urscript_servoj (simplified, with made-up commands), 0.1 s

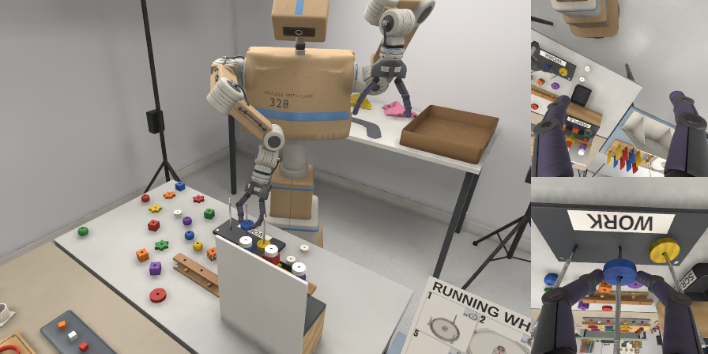R joints 93 -8 -129 92 -68 -18 132, 413 -137 881, 38 -23 -90, 51 86 0, 39, tips 0 -28 146, 0 28 146. L joints 157 15 -136 87 -77 61 53, 376 252 1284, 3 0 -100, -1 100 0, 126, tips 0 75 146, 0 -74 147. Torso joints 577. Base. Camera 1410 29 1630, -87 -9 -49, -11 99 1
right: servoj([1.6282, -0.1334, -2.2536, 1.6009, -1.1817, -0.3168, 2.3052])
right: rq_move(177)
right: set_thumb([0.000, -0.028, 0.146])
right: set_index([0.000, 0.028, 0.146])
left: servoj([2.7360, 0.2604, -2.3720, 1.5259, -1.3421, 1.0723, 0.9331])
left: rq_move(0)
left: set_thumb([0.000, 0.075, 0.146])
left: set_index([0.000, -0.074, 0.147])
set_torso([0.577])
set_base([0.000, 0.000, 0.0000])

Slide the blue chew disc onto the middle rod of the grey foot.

right: servoj([1.4978, -0.1216, -2.2479, 1.4926, -1.1705, -0.4080, 2.2249])
right: rq_move(206)
right: set_thumb([0.000, -0.013, 0.142])
right: set_index([0.000, 0.006, 0.140])
left: servoj([2.7402, 0.2544, -2.3781, 1.5180, -1.3459, 1.0814, 0.9240])
set_torso([0.575])
set_base([0.000, 0.000, 0.0004])
